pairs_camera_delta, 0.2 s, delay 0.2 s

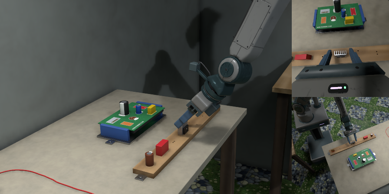R 113 67 1080, -54 61 57, 49 -31 81, 57. Camera 490, -4 -94 -34

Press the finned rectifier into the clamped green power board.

position x=-1 y=+18 z=+7 rotation rx=+0.0 ry=+0.0 rz=+0.1
